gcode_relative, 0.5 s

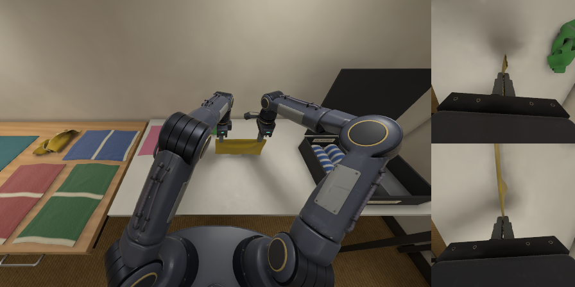R 551 -225 146, 0 0 -100, 100 1 0, 2. L 550 -28 146, 1 0 -100, 100 0 1, 2. Base. Head 0 49. Camera 52 -1 686, 66 0 -75, 0 -100 0

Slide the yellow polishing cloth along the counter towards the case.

T1 G91 G1 X-34.4 Y0.1 Z-23.9 A0.1 B-7.7 C0.0 S0.0
T2 G91 G1 X-34.3 Y-0.1 Z-23.2 A-0.1 B-7.3 C0.2 S0.0
